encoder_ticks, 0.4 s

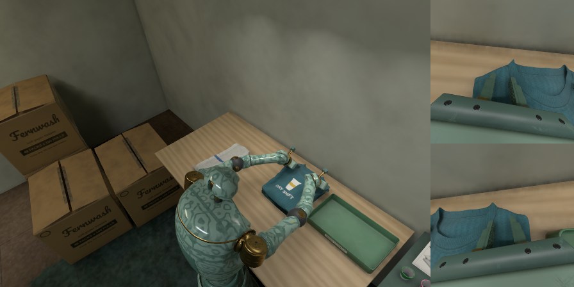R joints 81 0 -68 33 56 -55 -135, 780 -70 57, 66 10 -75, 15 -99 0, 33. L joints 81 10 -72 41 62 -55 -136, 782 134 56, 65 -8 -75, -14 -99 -1, 29. Torso joints 268. Base. Camera -204 -649 1428, 34 66 -67, 81 -57 -14
2970,2046,1272,2422,2685,1425,517,33,2972,2160,1229,2516,2753,1417,502,29,268,0,0,2048

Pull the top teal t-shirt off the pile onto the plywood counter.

2967,2040,1271,2407,2682,1439,508,32,2967,2155,1229,2502,2750,1430,494,30,268,0,0,2048
